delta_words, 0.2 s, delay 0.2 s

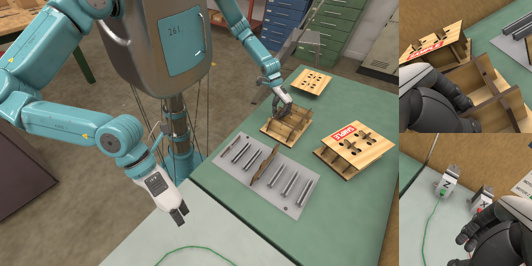R -66 470 186, 12 99 8, 56 0 -83, 23, tips 15 28 124, 21 65 126, 4 66 125. L 353 637 677, -12 96 -24, -77 6 63, 3, tips 15 -37 125, 22 -55 126, 4 -56 125. Base. Camera 1587, -2 74 67, 100 2 0

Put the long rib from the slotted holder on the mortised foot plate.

R right 0 open 1t500500500i500499500m500500500 L down 1 tipaway 0 open 10t500506499i500492499m500494500 B500500500
